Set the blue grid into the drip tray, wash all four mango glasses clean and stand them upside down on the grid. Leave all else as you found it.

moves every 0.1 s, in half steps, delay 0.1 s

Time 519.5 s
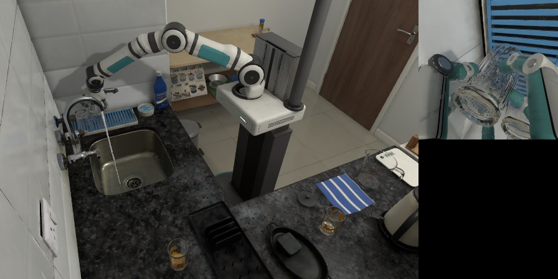C541 R357714552469588536446515417057t500466645i536487645m521533645r479529645l462487644e468612530

R502508497
hold
R503504500t500514494i484510493m492484494r510481491l512505496
Rt500500501i500500501m500500501r501500500l501500500
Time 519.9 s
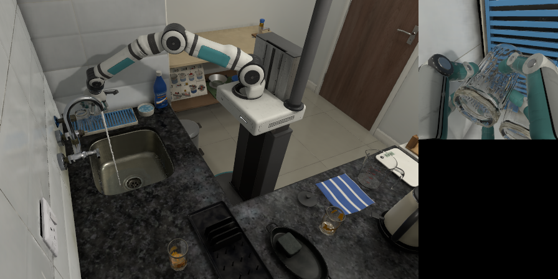C541 R357716552469588536446515417057t500466645i535487645m521533645r478529645l462487644e467613529

R503502500t500499500i501500500m500501500r500500501l499500500
Rm501500500r499500500
R504502501t500500499i501500499m501500499
Rt500500499i502500500m502500500r500500499l501500500
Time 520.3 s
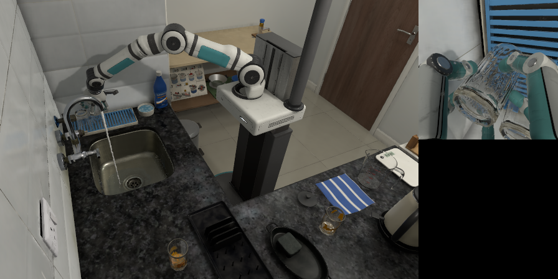C541 R357716552468588536446515417061t500463646i536486645m521534646r477531646l459486645e467613529

Rt500495500i506499500m505504500r498503499l497499500
Rt500490501i508499501m507506501r496507500l493498501
Rt500490501i507499501m507506501r495508500l492498501
Rt500494501i504500501m503502501r497505501l495499501
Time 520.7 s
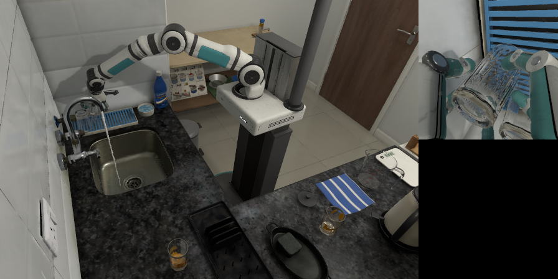C541 R357716552469588536446515417073t500457646i542485645m526538646r474535646l455485646e467613529

Rm501499501l499500501
Rl502501501
hold
Rl503501500
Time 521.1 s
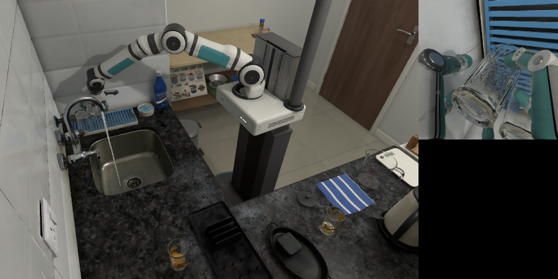C541 R357716552469588536446515417079t500453647i545485646m528539647r472538646l453485647e467613529

hold
hold
hold
hold
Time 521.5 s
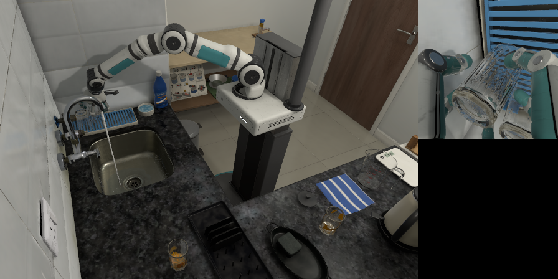C541 R357716552469588536446515417079t500453647i545485646m528538647r472538646l455485647e467613529

hold
hold
hold
hold
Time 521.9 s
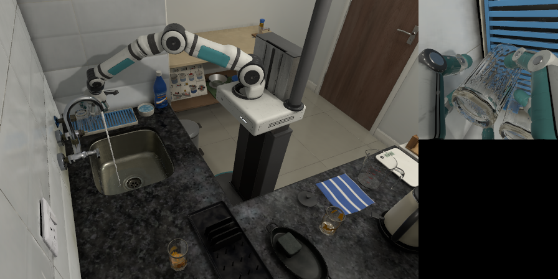C541 R357716552469588536446515417079t500453647i545485646m528538647r472538646l455485647e467613529

hold
hold
hold
hold
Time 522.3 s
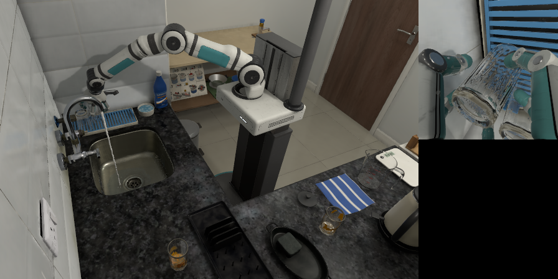C541 R357716552469588536446515417079t500453647i545485646m528538647r472538646l455485647e467613529

hold
hold
hold
hold
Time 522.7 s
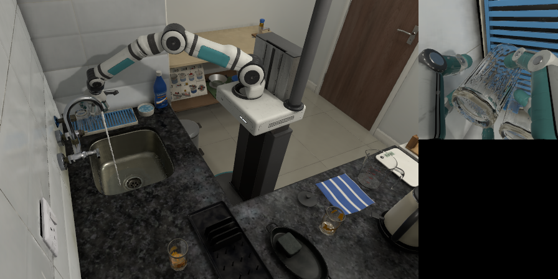C541 R357716552469588536446515417079t500453647i545485646m528538647r472538646l455485647e467613529

hold
hold
hold
hold
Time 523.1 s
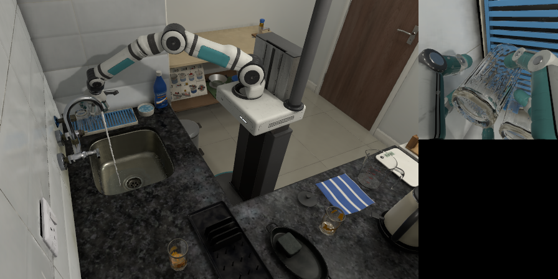C541 R357716552469588536446515417079t500453647i545485646m528538647r472538646l455485647e467613529

hold
hold
hold
hold
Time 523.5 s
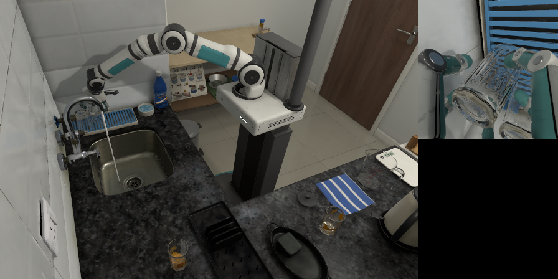C541 R357716552469588536446515417079t500453647i545485646m528538647r472538646l455485647e467613529

R503492500
R504468498
R505442496
R510424490497500500500
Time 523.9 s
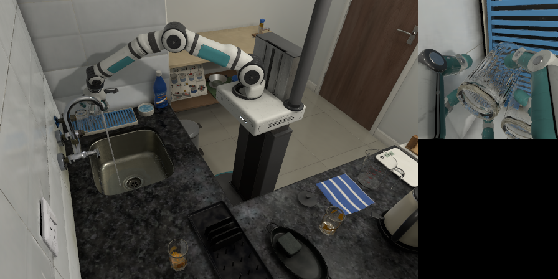C541 R357712551468588536446515417079t500453647i545485646m528538647r472538646l455485647e468612529

R519420484496500499500t500498500i502500501m501501500r499502500l498500500
R540432463487502498500t500495500i505499501m503504500r497504500l495498500
R564450438478506496500t500491500i508498500m505507500r495507500l492497500
R580470423472508497500t500489500i510497500m506509500r494509500l490497500
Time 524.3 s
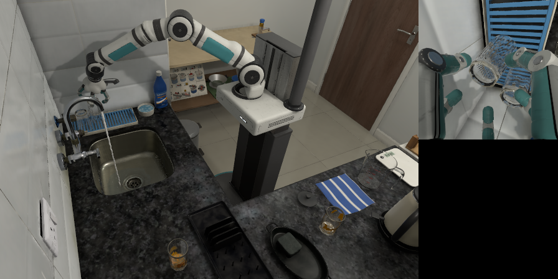C541 R363697545469590530445509417084t500450647i547485647m529540647r471540646l453485647e474599528

R589486414470508497500t500489500i512496500m507510500r493510500l489496500
R590498413468510496500t500491500l491497500
R590504413468512493500t500495500
R591508411468512493500
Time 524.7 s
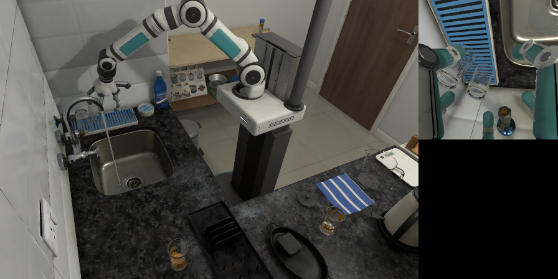C541 R382695526473595512439492421108t500437647i559481647m536550647r464550646l441481647e486584526

R591510411469514494500r499501500
R588510409469516494500
R585512409470516493500
R582512407470518493500
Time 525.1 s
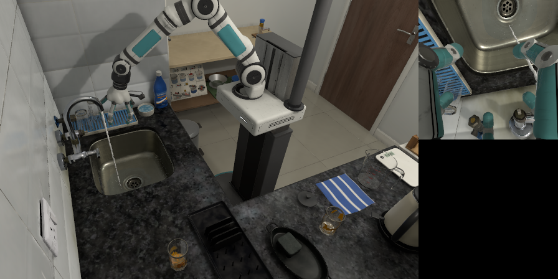C541 R401697506476597493431478432111t500436647i560481647m537551647r463551646l440480647e496576523

R580512403472518491500
R577512400473516490500
R574514398474512491500
R568512396477510490500
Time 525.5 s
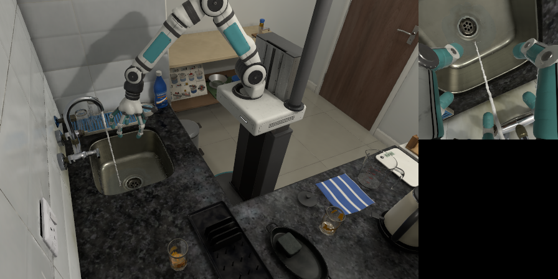C541 R418700484480595476421470446111t500436647i560481647m537551647r463551646l440480647e503571518

R566512395477508490500
R566512392479506492500
R566512392479506492500
R564512393480504490500
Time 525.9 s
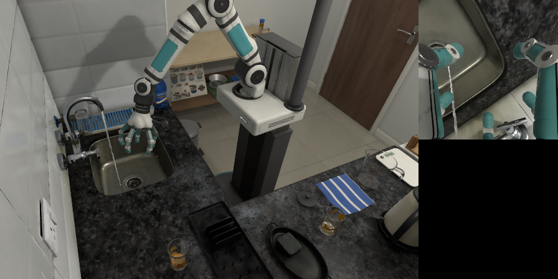C541 R433702460484592463416468456111t500436647i560481647m537551647r463551646l440480647e506570512

R564512393480504490500
R563512392482506491500
R561510391483506490500
R561510391483504490500
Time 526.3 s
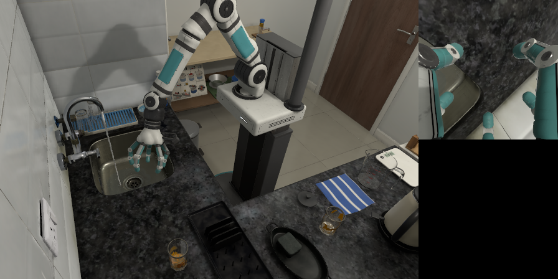C541 R447705436488587452412468464111t500436647i560481647m537551647r463551646l440480647e508572504

R563510392483504490500
R563510392483506490500
R563510392483506490500
R563510392483504490500
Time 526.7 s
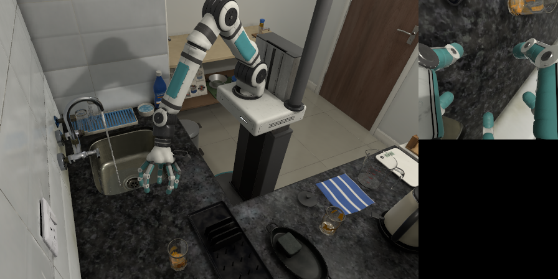C541 R460707412493581442409471471111t500436647i560481647m537551647r463551646l440480647e510575493

R564510393484504491500
R563510395484506491500
R560510400486506489500
R551508415487504490500
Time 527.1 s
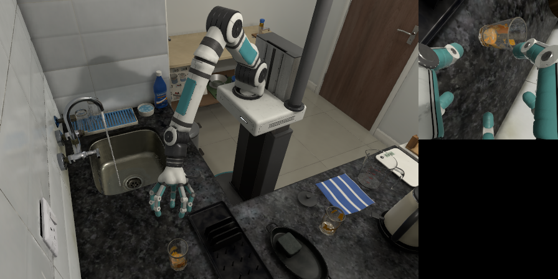C541 R474710388496575434406475478111t500436647i560481647m537551647r463551646l440480647e513581482

R538506436488504493500
R522502467
hold
hold
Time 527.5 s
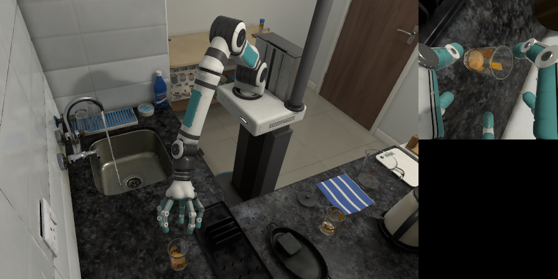C541 R481711376497571430404478482111t500436647i560481647m537551647r463551646l440480647e515586474

hold
hold
hold
R499498504
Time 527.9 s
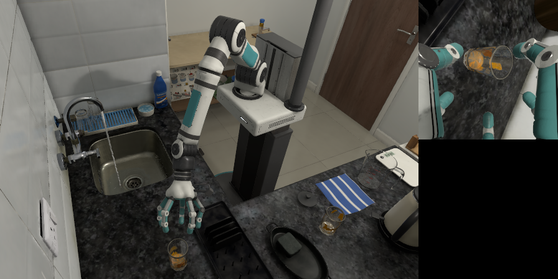C541 R481711376497571430404478482111t500436647i560481647m537551647r463551646l440480647e515586474

hold
R499498504
hold
hold
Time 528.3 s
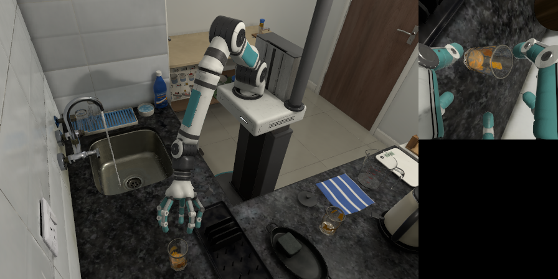C541 R481711377497571430404478482111t500436647i560481647m537551647r463551646l440480647e515586474

R500496503
R501498498
R501510478
R501524456
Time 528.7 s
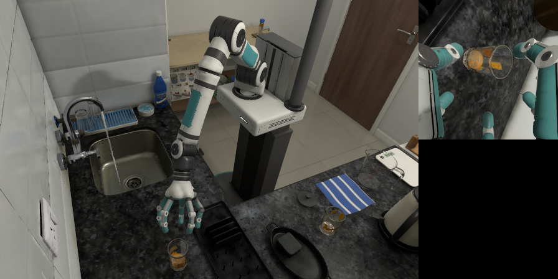C541 R481711376497571430404478481111t500436647i560481647m537551647r463551646l440480647e515586474

R501536446
R501542446t500502500i499500500m499499500r501498500l501501500
R501544458t500505500i495501500m497496500r503496500l505502500
R500542470t500509500i492502500m495493500r505493500l508503500
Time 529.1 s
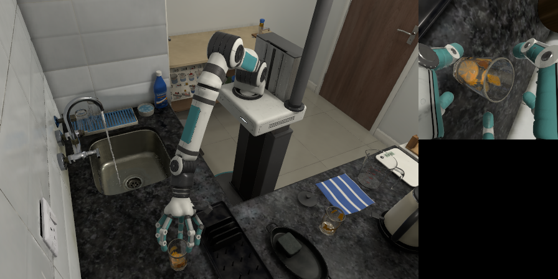C541 R481720364497571430404478481110t500437647i560481647m537551647r463551646l440480647e514595466

R500534483t500511500i490503500m494491500r507491500l510503500
R500526490t500511500i489504500m493491500r507490500l511503500
R501512496t500511500i489504500m493491500r507490500l511504500
Rt500511500i489504500m493490500r507491500l500500499
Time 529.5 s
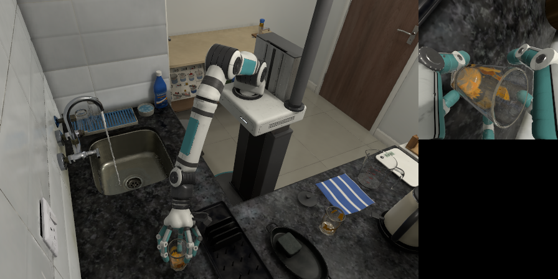C541 R480728360497571430404478481086t500449647i549484647m530541647r470541646l451484647e513603461

Rt500512500i488504500m493490500r507491500l497499500
Rt500512500i500500499m500499500r507490500
Rt500502499i496501498m497496498r502497499l507502499
Rt500509496i483505494m489485493r508488494l522507495
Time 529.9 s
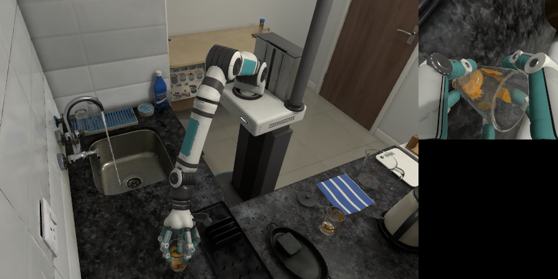C541 R481728360497571430404478481064t500462647i542486647m525535647r478531647l449484647e513604461

Rt500519490i467511485m479471484r516477486l536512487
Rt500527487i462513480m477467479r521471480l541513482
Ri467512482m481471482r519472482l537511483
Ri469511485m483472484l536511484
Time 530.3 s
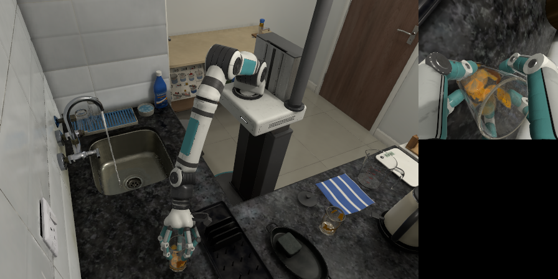C541 R480727360497571430404478481056t500463645i535488644m520530644r480529644l457487645e513604461

hold
Rm484472485
Ri470511485l535510484
hold
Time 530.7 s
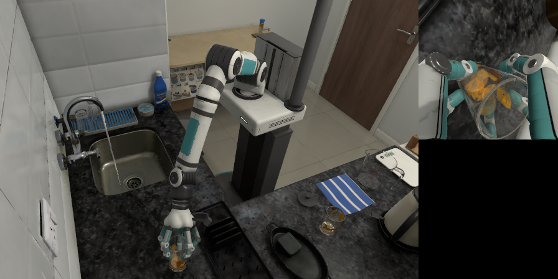C541 R480727360497571430404478481056t500463645i535488644m520530644r480529644l458487645e513604461

hold
hold
Rm485471484
R500492500
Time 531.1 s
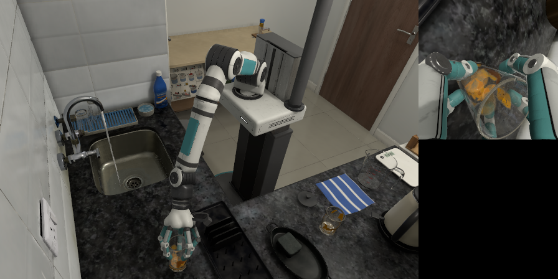C541 R480727360497571430404478481056t500463645i535488644m520530644r480529644l458487645e513604461

R500466500
R498440506500502500500
R490428527504506501500t500526487m486472485r518472482
R478436553510510500500
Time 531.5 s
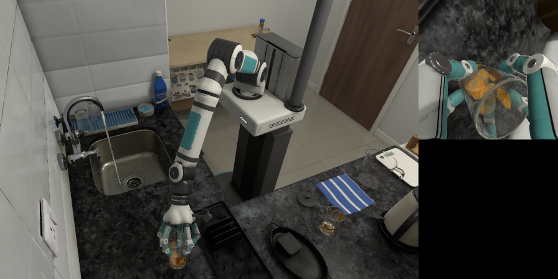C541 R480719360497572430404478482056t500463645i535488644m520529644r480529644l458487645e514599463

R462454581516518499500
R451474603520524500500i471512486l535509484
R447488615522526501500
R447498615520526503500
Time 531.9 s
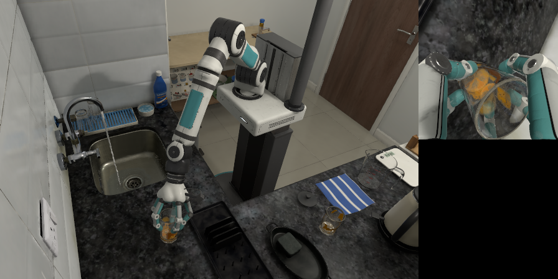C541 R471711379487580441402480494056t500463645i535488644m520529644r480529644l458487645e515587473

R448506613518526506500
R450508610515526506500m486471486
R450510610513526510500
R448512613510524510500
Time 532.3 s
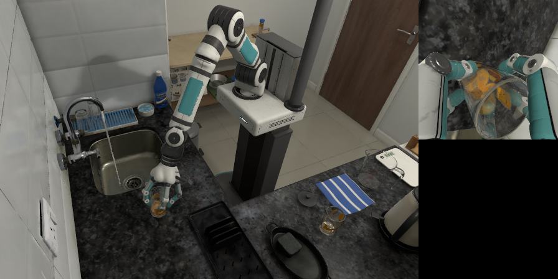C541 R459712403474585455403476510056t500463645i535488644m520529644r480529644l458487645e514580482

R446516619510526510500
R447522625510526510500
R454524613507522510500
R460522597503520510500
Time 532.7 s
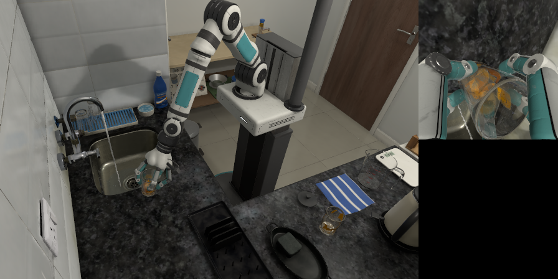C541 R446716428461586467409468525056t500463645i535488644m520529644r480529644l458487645e511577489

R462522591500520510500m487471485r517471482
R459530599498520509500
R454538605494522508500
R453548607491524506500
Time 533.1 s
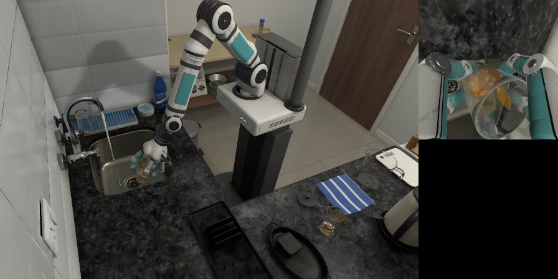C541 R437722448451583473416462539056t500463645i535488644m520529644r480529644l458487645e505578493

R453558607489526504500
R452564604485526504500t500527486i471513486m488471486
R451568599480526503500
R448572593478526503500
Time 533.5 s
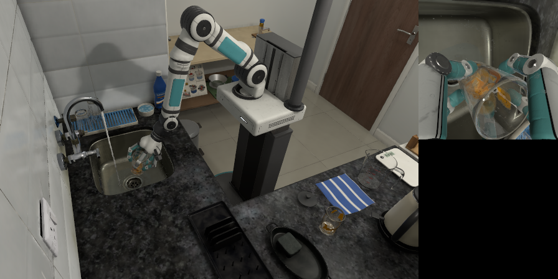C541 R426735471444578475426465558056t500463645i535488644m520529644r480529644l459487645e491587499

R443576587476524502500
R434574568477520500500
R428568546483516500500
R429554512490510500500
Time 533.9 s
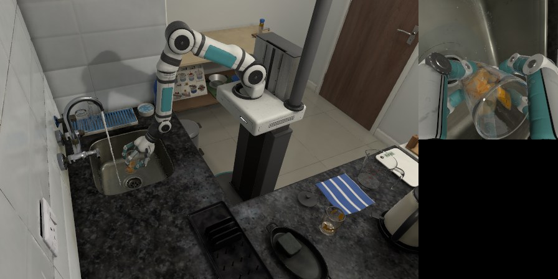C541 R412752487439574471437477574056t500463645i535488644m520529644r480529644l459487645e474604510

R432538484r516471482l535508483
R439528472
R448524473
R456520479t500527488i465511482m479470481r521470481l539512482
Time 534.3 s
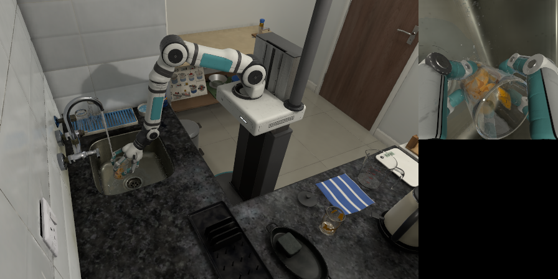C541 R397761484438573471439479577056t500463645i535488644m520529644r480529644l459487645e468618510

R462516484
R480506490t500528487
hold
hold
